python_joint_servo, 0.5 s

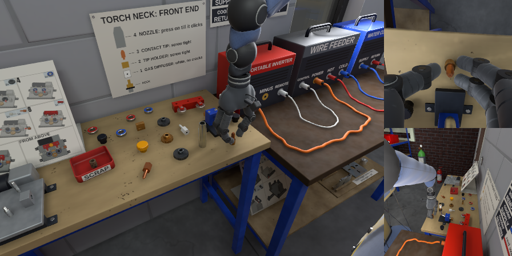R joints 112 29 -120 128 -64 4 103, 576 -103 861, -1 -1 -100, 15 99 -1, 21, tips 0 -22 176, 15 22 178, -15 21 178. Torso joints 630. Base. Camera 183 326 1320, 66 -45 -60, -58 -81 -3
arm.servo_j([1.956, 0.509, -2.099, 2.234, -1.120, 0.071, 1.799])
arm.gripper.move(0.021)
arm.move_thumb(0.000, -0.022, 0.176)
arm.move_index(0.015, 0.022, 0.178)
arm.move_middle(-0.015, 0.021, 0.178)
torso.move(0.630)
base.move(0.000, 0.000, 0.000)

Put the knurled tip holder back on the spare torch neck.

arm.servo_j([1.936, 0.504, -2.114, 2.230, -1.108, 0.040, 1.795])
arm.gripper.move(0.007)
arm.move_thumb(0.000, -0.015, 0.176)
arm.move_index(0.015, 0.015, 0.178)
arm.move_middle(-0.015, 0.013, 0.178)
torso.move(0.629)
